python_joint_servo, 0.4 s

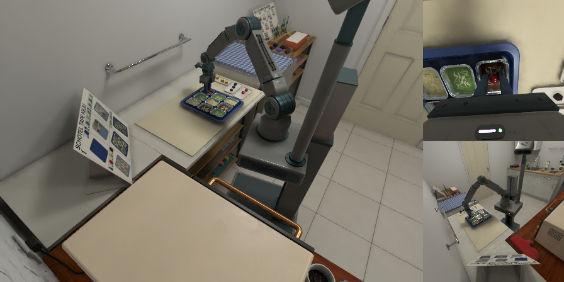R joints 38 44 10 94 -11 43 -9, 533 -284 41, -1 -1 -100, -23 -97 1, 25. Torso joints 498. Base. Camera 26 967 872, 25 -68 -69, -93 -38 3
arm.servo_j([0.663, 0.766, 0.180, 1.647, -0.201, 0.750, -0.152])
arm.gripper.move(0.025)
torso.move(0.498)
base.move(0.000, 0.000, 0.000)

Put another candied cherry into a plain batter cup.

arm.servo_j([0.669, 0.734, 0.186, 1.648, -0.193, 0.780, -0.161])
